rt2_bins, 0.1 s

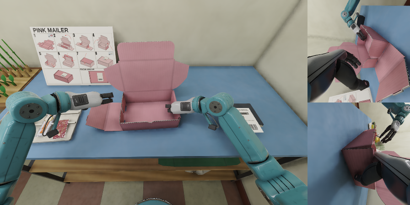R 550 -103 25, 62 5 -79, -5 100 3, 4, tips 12 42 122, 20 61 123, 4 61 124. L 516 213 116, 65 0 -76, -20 97 -17, 56, tips 15 -11 124, 21 -82 125, 4 -82 125. Base. Head 0 50. Camera 184 0 503, 64 0 -76, 0 -100 0

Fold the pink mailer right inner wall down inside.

0 128 128 128 128 128 128 255 128 128 128 128 128 128 128 128 128 126 136 123 125 131 131 106 128 128 128 128 128 128 128 128 128 128 128 128 128 128
